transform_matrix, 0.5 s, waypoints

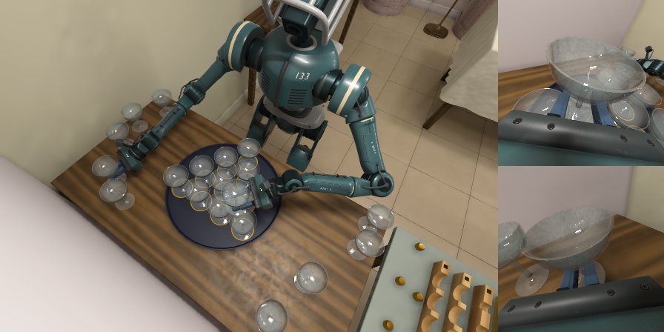R 661 -445 36, 89 -29 -36, -31 -95 -1, 11. L 517 63 146, 67 -64 -37, -69 -73 0, 37. Base. Camera 780 261 937, -45 -26 -86, -55 84 3
right matrix: 0.342 -0.310 0.887 0.661 -0.117 -0.951 -0.287 -0.445 0.932 -0.006 -0.362 0.036; gripper: 0.011
left matrix: 0.268 -0.688 0.674 0.517 -0.254 -0.726 -0.639 0.063 0.929 0.000 -0.370 0.146; gripper: 0.037
base: 0.000 0.000 0.000

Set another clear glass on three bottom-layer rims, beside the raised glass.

right matrix: 0.346 -0.294 0.891 0.655 -0.111 -0.956 -0.272 -0.442 0.932 -0.005 -0.364 0.056; gripper: 0.007
left matrix: 0.269 -0.678 0.684 0.502 -0.251 -0.735 -0.630 0.084 0.930 -0.003 -0.368 0.151; gripper: 0.038
